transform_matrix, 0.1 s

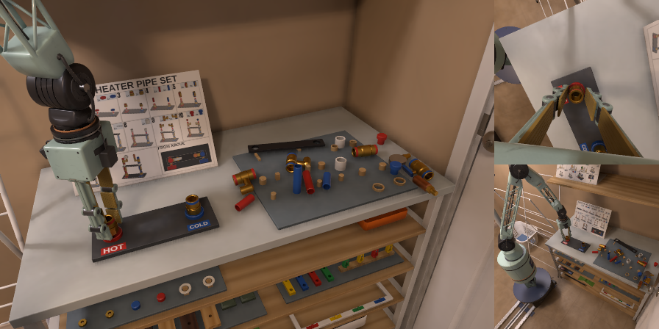R 572 75 57, 0 1 -100, 97 26 0, 45. Base. Camera 137 -496 623, 75 35 -55, 40 -92 -4
matrix: -0.256 0.967 -0.005 0.572 0.967 0.256 0.006 0.075 0.007 -0.003 -1.000 0.057; gripper: 0.045
base: 0.000 0.000 0.000

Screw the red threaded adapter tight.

matrix: -0.578 0.816 -0.007 0.571 0.816 0.578 0.004 0.075 0.007 -0.003 -1.000 0.057
